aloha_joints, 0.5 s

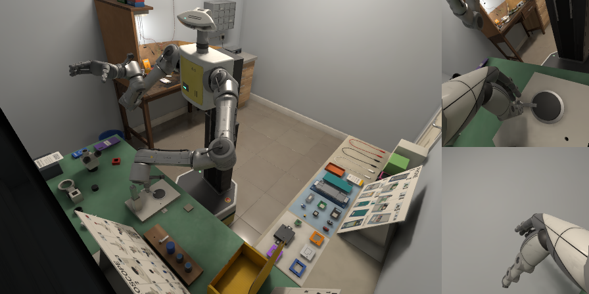R joints 45 17 -38 129 -26 -74 126, 612 -4 554, 66 75 4, 71 -65 27, 104, tips 9 -10 133, 25 112 135, 7 113 135, -11 113 131. L joints 46 59 -60 101 105 -65 -73, 541 243 52, 1 0 -100, 34 94 0, 18, tips 16 -34 134, 25 -68 135, 7 -68 135, -11 -43 71. Torso joints 790. Base. Camera 792 1044 956, -52 -59 -62, -78 62 7
[0.795, 1.030, -1.039, 1.757, 1.835, -1.126, -1.268, 0.17, 0.016, -0.034, 0.134, 0.025, -0.068, 0.135, 0.007, -0.068, 0.135, -0.011, -0.043, 0.071, 0.786, 0.301, -0.672, 2.248, -0.456, -1.291, 2.199, 1.00, 0.009, -0.010, 0.133, 0.025, 0.112, 0.135, 0.007, 0.113, 0.135, -0.011, 0.113, 0.131, 0.790, 0.000, 0.000, 0.000]

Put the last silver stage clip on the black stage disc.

[0.781, 1.254, -0.949, 1.961, 1.791, -0.999, -1.077, 0.21, 0.016, -0.032, 0.134, 0.025, -0.070, 0.135, 0.007, -0.070, 0.135, -0.011, -0.043, 0.071, 0.785, 0.301, -0.673, 2.249, -0.457, -1.291, 2.199, 1.00, 0.009, -0.010, 0.133, 0.025, 0.112, 0.135, 0.007, 0.113, 0.135, -0.011, 0.113, 0.131, 0.791, 0.000, 0.000, 0.000]
